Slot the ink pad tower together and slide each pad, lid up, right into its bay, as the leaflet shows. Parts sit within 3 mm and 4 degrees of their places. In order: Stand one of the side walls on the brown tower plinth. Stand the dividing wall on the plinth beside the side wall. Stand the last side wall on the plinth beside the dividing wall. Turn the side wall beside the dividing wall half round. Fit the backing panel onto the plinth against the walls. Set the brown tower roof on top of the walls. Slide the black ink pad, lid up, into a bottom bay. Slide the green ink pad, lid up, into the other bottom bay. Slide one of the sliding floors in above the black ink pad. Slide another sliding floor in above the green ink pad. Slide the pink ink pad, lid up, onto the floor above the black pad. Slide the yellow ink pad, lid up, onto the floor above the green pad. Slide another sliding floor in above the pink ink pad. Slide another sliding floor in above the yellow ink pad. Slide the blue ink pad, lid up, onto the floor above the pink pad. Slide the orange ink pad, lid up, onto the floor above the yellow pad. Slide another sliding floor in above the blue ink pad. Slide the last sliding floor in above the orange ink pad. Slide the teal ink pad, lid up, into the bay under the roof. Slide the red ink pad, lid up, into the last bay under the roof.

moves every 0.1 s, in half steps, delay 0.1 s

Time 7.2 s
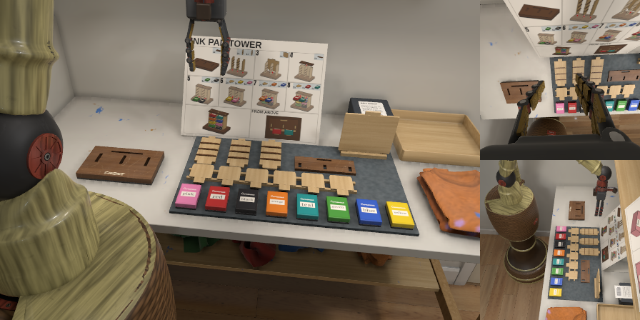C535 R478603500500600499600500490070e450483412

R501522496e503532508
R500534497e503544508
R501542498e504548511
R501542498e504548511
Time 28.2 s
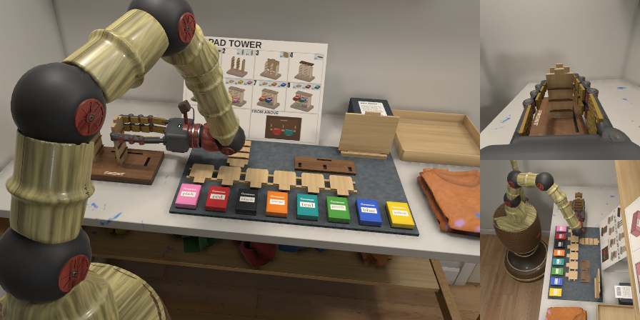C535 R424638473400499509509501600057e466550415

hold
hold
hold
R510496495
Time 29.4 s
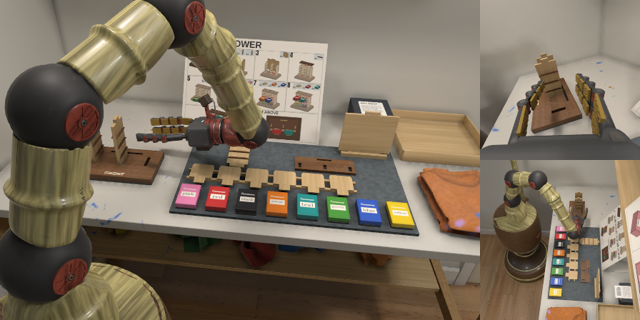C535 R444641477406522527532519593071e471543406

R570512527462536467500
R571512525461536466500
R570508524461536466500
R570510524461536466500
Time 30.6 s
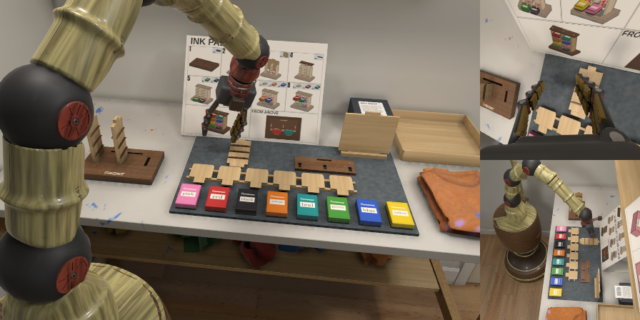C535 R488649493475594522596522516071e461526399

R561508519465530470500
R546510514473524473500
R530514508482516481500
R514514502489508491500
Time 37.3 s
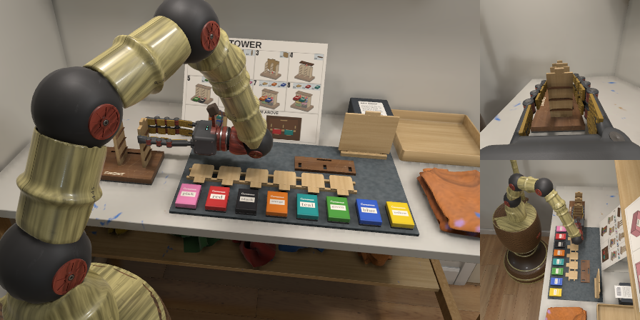C535 R442638471400499510510500600056e476552414

hold
hold
R500498497500500500511
hold
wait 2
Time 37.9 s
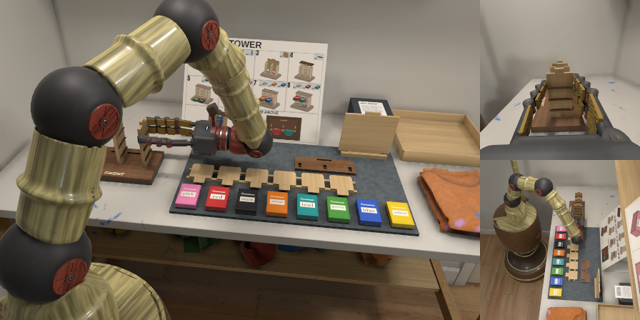C535 R442638471400499510510500600057e476552414

hold
hold
R498496499501500498508
R498496499499500492500
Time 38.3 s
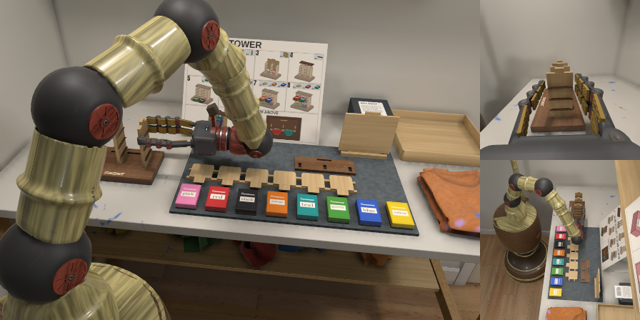C535 R442638471400499510510500600068e476552414

R497496497499500480500
R494494498498500466500
R490490499496500454500
R490488499495500445500
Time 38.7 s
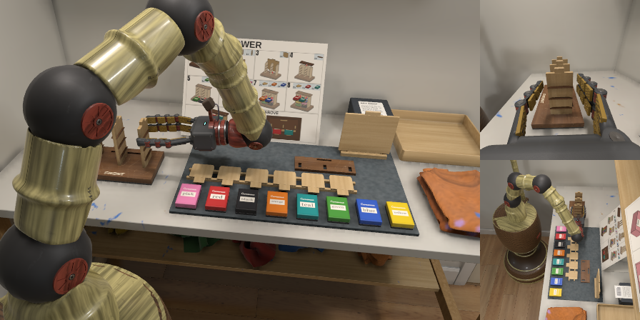C535 R441638471402516510510500600076e470542408

R490488499495500442500
R492488501495500439500
R492488501493500438500
R493486499495500439500
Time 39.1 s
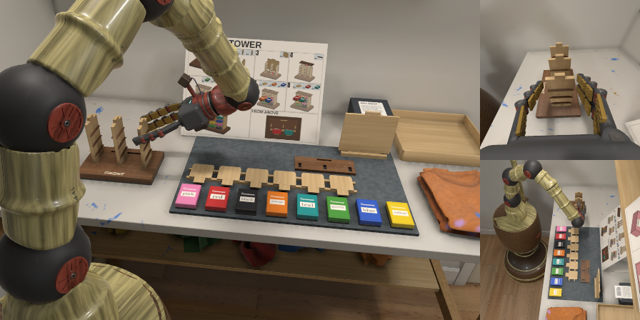C535 R439637471414550508510500600076e460530399

R493486499495500439500
R493486499495500439500
R493484499495500439500
R494486498495500439500
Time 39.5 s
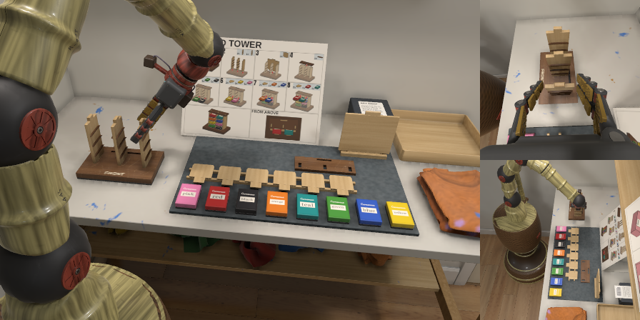C535 R437635471448585505510500599076e442517384

R496486499493500441500
R496486499494498447500
R496486499494498455500
R497490497497500468500
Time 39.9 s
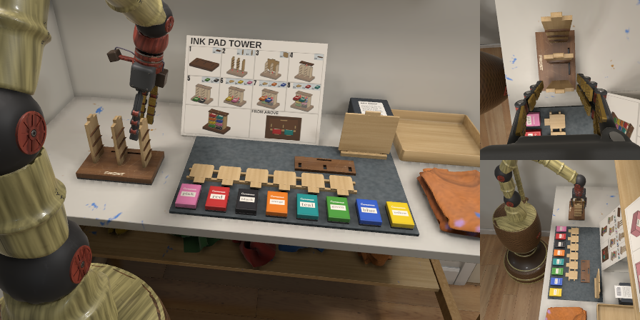C535 R436632472485599501510500600076e433514379

R498492499500500479500
R500494497499500489500
R500496497500500494500
hold
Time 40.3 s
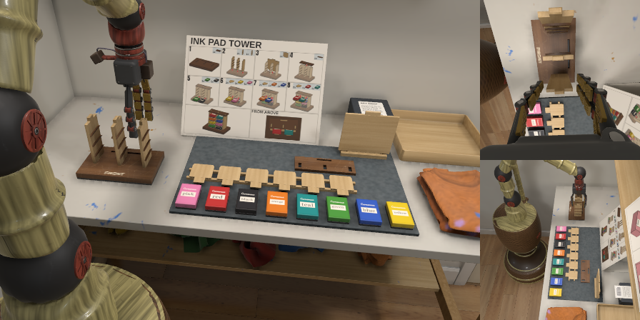C535 R435631472499600500510500600076e431513378

hold
hold
R504498495
R507498495497500500471
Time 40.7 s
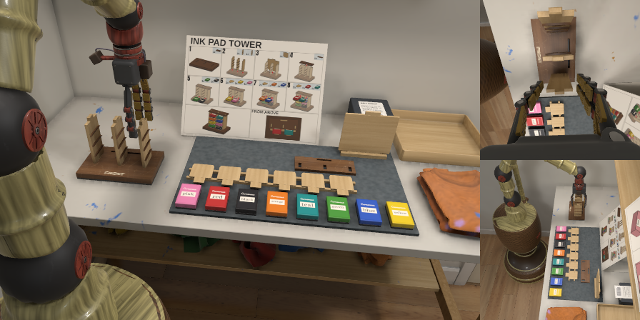C535 R436632472500600500510500600076e431513378

hold
R503498497
hold
hold
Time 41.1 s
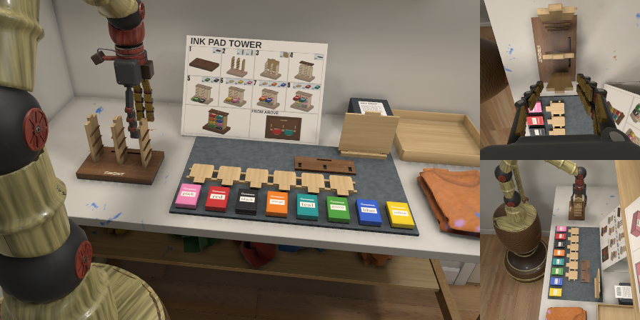C535 R436632472500600499510501600074e431514379

hold
hold
hold
hold
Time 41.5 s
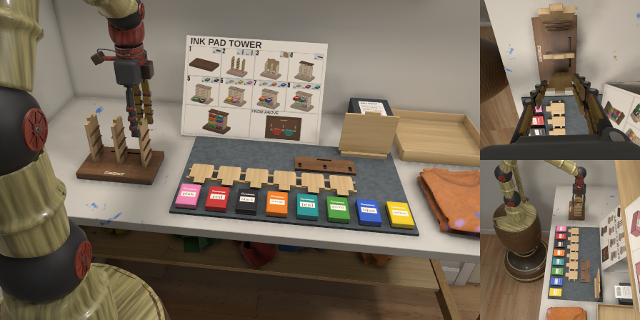C535 R436632472500600499510501600057e431514379

R501486498
R501474498
R501466496500496500500
R501470496500488500500
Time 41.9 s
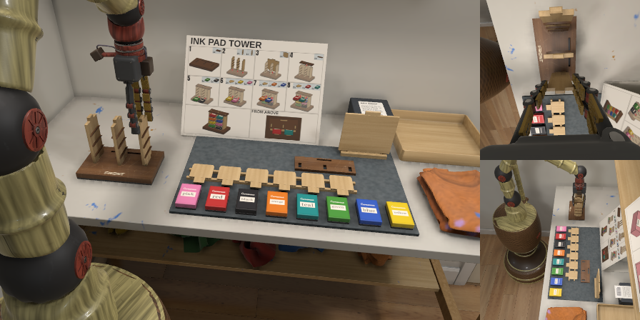C535 R436629472500600499510501600056e431513378

R501480496500472500500
R503492497500454500500
R504498495500436500500
R504498493500422500500
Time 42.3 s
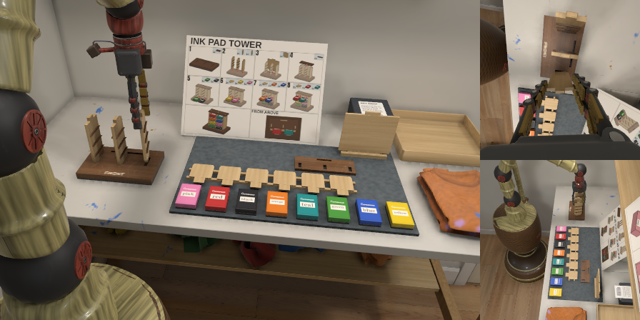C535 R437626471500600499478501598056e431512376

R504496493500414500500
R504496493499412502500
R504496495499414502500
R504496495500414500500
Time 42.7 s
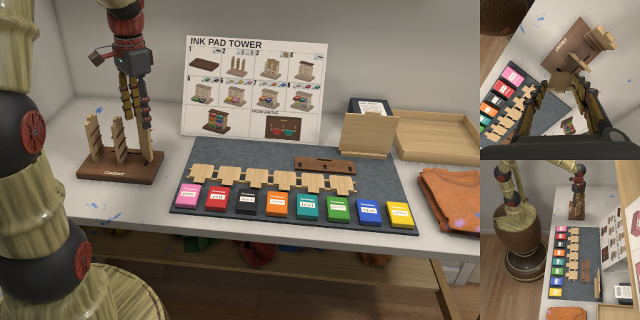C535 R437626470500600498430501572056e431512376

R502496494500412500500
R504496493500412500500
R504496495500412500500
R504498498500414500500
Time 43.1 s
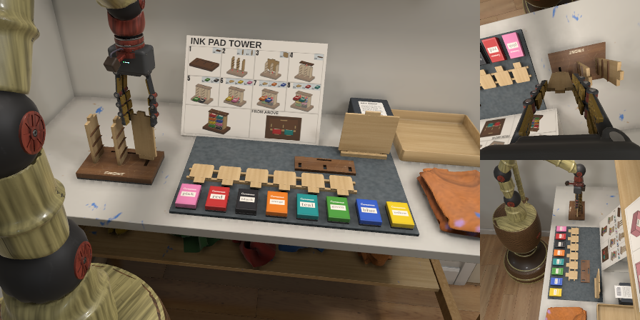C535 R438626470500600499401501517056e431512375

R506498500500414500500
R506498500500412500500
R506496500502412501500
R504496501500412500500
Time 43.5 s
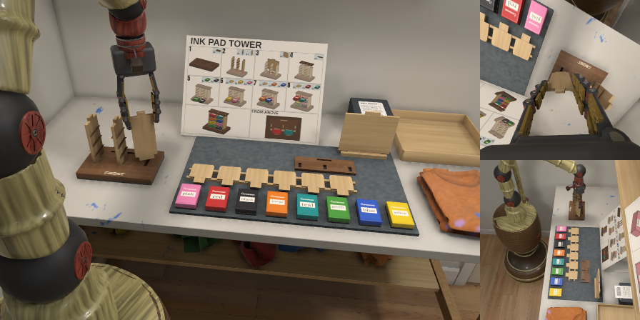C535 R439626470500600499414500448056e432512375

R504496501500412500500
R504498501500414500500
R506498500500420500500
R504498498500428500500
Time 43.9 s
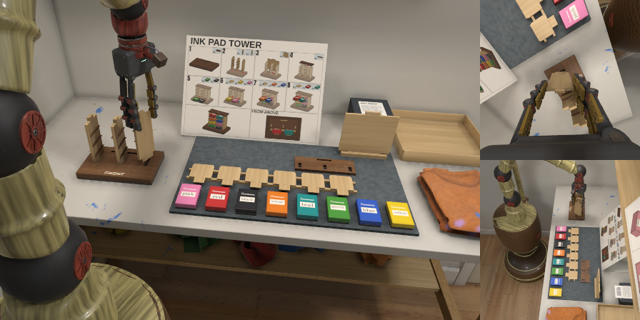C535 R439626471500600499454500411056e432512376

R503498500500446500500
R501498498500464500500
R503496497500480500500
R501496496500490500500
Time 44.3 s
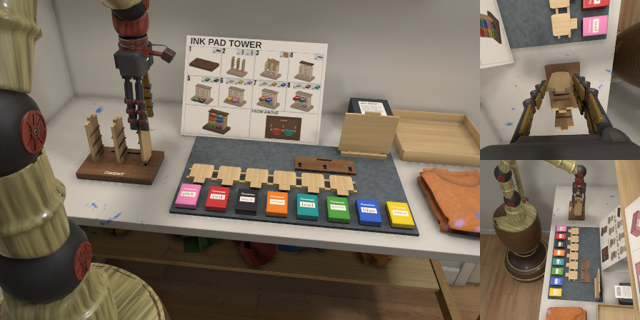C535 R440627471501600499487499401056e432513376

hold
hold
hold
R501496498502500501500
R500498500
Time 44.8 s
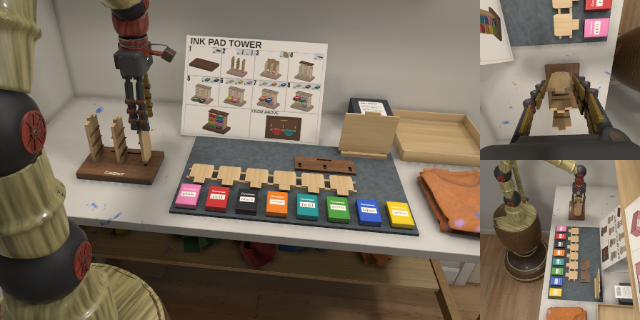C535 R440627471501600499490499401056e432512376

R498500499503498503500
R498504499
R500506497
R500508497
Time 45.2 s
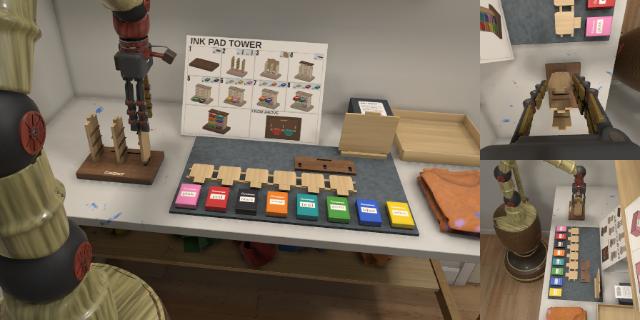C535 R439628471499600501491500400056e432513376

R500508497
R501506498
R501508498
R501512498
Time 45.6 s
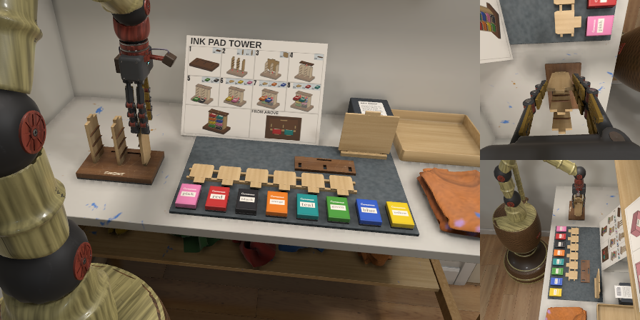C535 R439629471499600500491500400056e432513377

R501498498
hold
hold
hold
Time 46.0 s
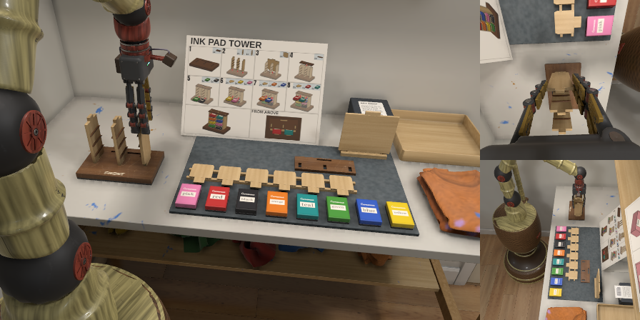C535 R439629472499600500491500400056e432513377

hold
hold
R501494496
R501488496
